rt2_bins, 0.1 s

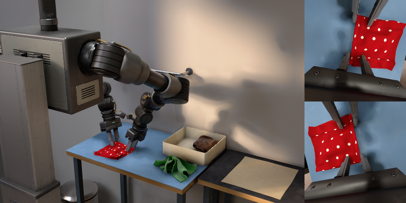R 464 -42 816, -3 38 -92, 100 -4 -5, 31. L 469 65 816, -8 -30 -95, -99 8 6, 31. Base. Camera -900 -1088 1640, 79 53 -32, 55 -83 -1

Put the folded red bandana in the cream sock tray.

0 127 128 128 127 128 127 190 127 128 128 128 127 128 190 128 128 128
